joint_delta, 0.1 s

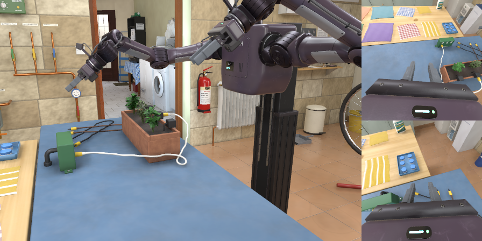R joints 77 29 -56 66 -61 -51 -71, 773 -222 1047, 73 -17 -66, -22 -97 0, 34. L joints 149 90 -110 124 -76 3 -66, 493 332 1180, 74 -19 -65, -25 -97 0, 34. Torso joints 697. Base. Camera 845 994 1222, -40 -87 -27, -91 42 0

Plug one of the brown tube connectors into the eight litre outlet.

R476548501523505541478500 B500500500
